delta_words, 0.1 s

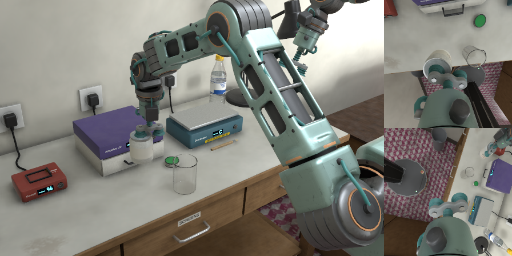R 255 379 1007, -37 91 -18, -88 -29 36, 40. L -97 556 981, -1 100 0, 97 1 24, 0. Camera 760, 1 48 88, 100 -3 0

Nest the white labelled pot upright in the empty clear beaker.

R right 0 tipaway 0 L right 50 away 20 ccw 2 tipright 1
